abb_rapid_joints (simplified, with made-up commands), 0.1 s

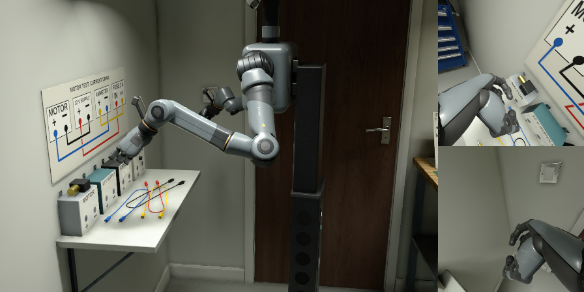R joints -16 63 -28 133 -6 -69 144, 471 -297 1113, 56 34 -76, 37 -92 -14, 11, tips 18 27 108, 26 65 109, 6 44 75, -13 40 67. L joints -20 29 21 130 30 -75 100, 464 454 1176, 63 -48 -61, -22 -87 45, 12, tips 17 -27 108, 26 -66 109, 6 -44 75, -13 -40 67. Torso joints 899. Base. Camera -299 1761 1611, 29 -92 -27, -95 -30 -1
T_ROB_R: MoveAbsJ [-15.5,62.5,-28.0,133.2,-6.0,-68.7,143.6], v10, fine, tool0;
T_ROB_R: g_MoveTo 11.1;
T_ROB_R: Set_thumb [17.5,27.2,107.9];
T_ROB_R: Set_index [25.6,65.4,109.0];
T_ROB_R: Set_middle [5.6,44.2,74.9];
T_ROB_R: Set_ring [-13.1,40.3,66.8];
T_ROB_L: MoveAbsJ [-20.0,28.9,20.9,130.2,30.1,-75.5,100.2], v10, fine, tool0;
T_ROB_L: g_MoveTo 11.6;
T_ROB_L: Set_thumb [17.4,-26.9,107.7];
T_ROB_L: Set_index [25.7,-65.8,108.6];
T_ROB_L: Set_middle [5.6,-44.0,75.3];
T_ROB_L: Set_ring [-13.1,-39.9,67.1];
Set_torso [898.6];
Set_base [0.0,0.0,0.0];

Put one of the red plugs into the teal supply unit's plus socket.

T_ROB_R: MoveAbsJ [-15.6,62.6,-27.9,133.3,-6.1,-68.7,143.6], v10, fine, tool0;
T_ROB_R: g_MoveTo 11.2;
T_ROB_R: Set_thumb [17.4,27.1,107.9];
T_ROB_R: Set_index [25.5,65.6,109.4];
T_ROB_R: Set_middle [5.6,44.2,75.0];
T_ROB_R: Set_ring [-13.1,40.3,67.3];
T_ROB_L: MoveAbsJ [-20.7,23.8,10.7,130.5,14.6,-73.3,99.7], v500, fine, tool0;
T_ROB_L: g_MoveTo 11.7;
T_ROB_L: Set_thumb [17.3,-27.0,107.7];
T_ROB_L: Set_index [25.6,-66.3,108.8];
T_ROB_L: Set_middle [5.6,-44.0,75.1];
T_ROB_L: Set_ring [-13.0,-39.9,67.0];
